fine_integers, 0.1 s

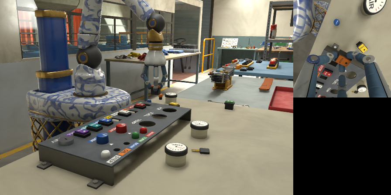R 375 34 108, 1 0 -100, 100 3 1, 28, tips 0 -22 146, 19 11 146, -20 11 146. Base. Camera 846 -897 322, -47 85 -24, 88 48 1
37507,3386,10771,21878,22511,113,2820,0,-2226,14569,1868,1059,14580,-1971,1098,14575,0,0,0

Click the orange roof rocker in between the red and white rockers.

37473,-2558,11351,22084,22330,-80,1373,0,-1540,14330,912,510,14175,-1047,574,14151,1,-11,-2
